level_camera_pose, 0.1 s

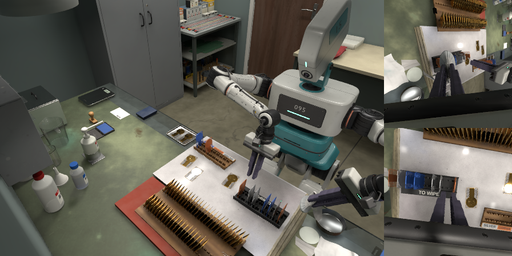R 225 805 743, -16 98 -13, -72 -2 70, 13. L 374 707 532, -52 77 37, -57 -64 52, 10. Base. Camera 942, -2 60 80, 100 3 0
R556701436484598487428498570013 L594677383448577537443436552010 B500500500

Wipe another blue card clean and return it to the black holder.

R562702425484598486427498569013 L594677383448577538443436552000
